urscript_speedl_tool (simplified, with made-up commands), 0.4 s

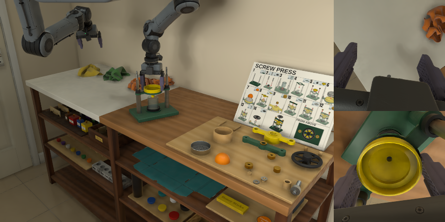R -80 503 1445, 0 100 0, 97 0 -24, 88. L -414 328 1654, -2 83 56, 100 -2 7, 94. Base. Camera 648, -1 40 92, 100 2 0

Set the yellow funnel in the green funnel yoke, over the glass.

right: speedl(in_tool([0.000, 0.000, -0.002, 0.00, 0.00, 0.00]), a=5)
right: rq_move(0)
left: speedl(in_tool([0.000, 0.000, 0.000, 0.00, 0.00, 0.00]), a=5)
left: rq_move(0)
set_base([0.000, 0.000, 0.000])
